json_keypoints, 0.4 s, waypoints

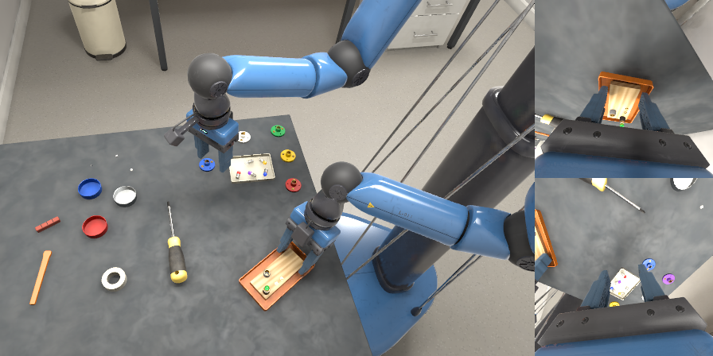R 509 -60 137, 0 0 -100, 72 -69 0, 50. L 354 139 26, 30 21 -93, -57 82 0, 56. Camera 529 466 809, -15 -56 -81, -99 15 8
{"right": {"points": [509.0, -60.1, 257.1, 483.3, -35.3, 137.3, 533.9, -84.2, 137.0]}, "left": {"points": [317.5, 114.2, 137.9, 332.6, 170.6, 26.4, 375.6, 108.3, 26.5]}}

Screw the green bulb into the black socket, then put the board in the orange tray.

{"right": {"points": [508.9, -60.1, 257.3, 483.2, -35.3, 137.4, 533.9, -84.0, 137.1]}, "left": {"points": [317.7, 131.4, 190.5, 332.8, 187.7, 79.0, 375.9, 125.5, 79.1]}}
